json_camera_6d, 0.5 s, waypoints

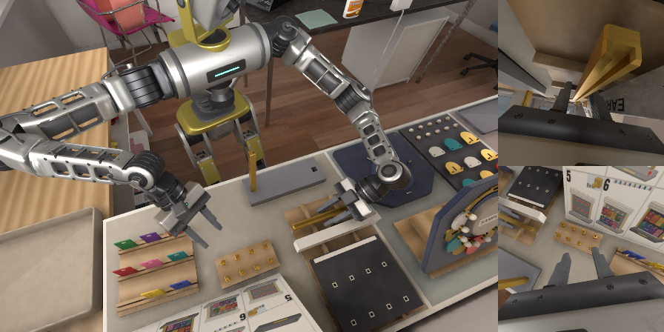R -91 159 538, 52 73 45, -58 69 -44, 40. L 220 146 669, -68 59 44, 32 78 -54, 34. Base. Camera 1491, -3 -55 -83
{"right": {"position": [-0.091, 0.159, 0.538], "rotation": [0.626, 0.032, -0.779, -0.580, 0.687, -0.438], "gripper": 0.040}, "left": {"position": [0.220, 0.146, 0.669], "rotation": [0.656, 0.223, 0.721, 0.324, 0.779, -0.536], "gripper": 0.034}, "base": [0.000, 0.000, 0.000]}

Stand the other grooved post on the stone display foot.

{"right": {"position": [-0.091, 0.159, 0.538], "rotation": [0.626, 0.031, -0.779, -0.580, 0.687, -0.438], "gripper": 0.040}, "left": {"position": [0.220, 0.147, 0.670], "rotation": [0.656, 0.223, 0.721, 0.325, 0.779, -0.537], "gripper": 0.000}, "base": [0.000, 0.000, 0.000]}
